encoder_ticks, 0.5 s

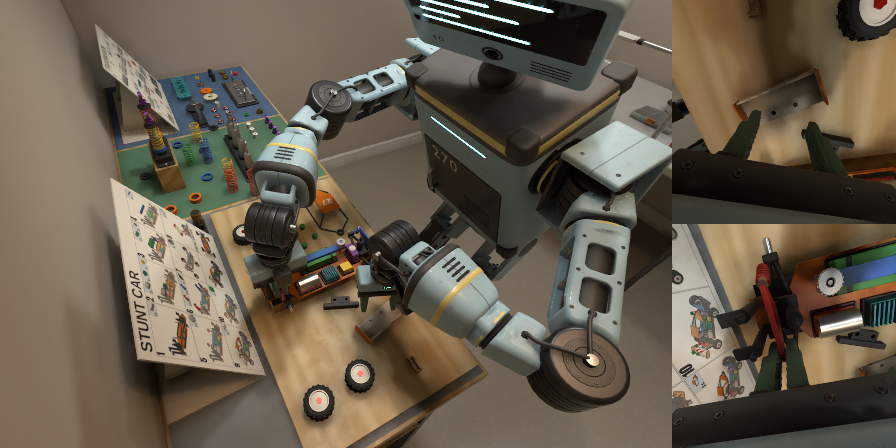R joints 120 -8 -112 45 -70 78 141, 599 35 93, -1 0 -100, -100 1 1, 7. L joints 101 40 -86 119 78 -91 -34, 416 149 62, 0 0 -100, 92 -39 0, 55. Torso joints 424. Base. Camera 708 437 742, -35 -59 -73, -88 47 4
3411,1958,778,2562,1250,2938,3648,7,3194,2505,1069,3401,2935,1015,1656,55,424,0,0,2048

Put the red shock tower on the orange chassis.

3411,1962,778,2570,1250,2932,3652,18,3194,2506,1070,3402,2935,1015,1656,55,424,0,0,2048
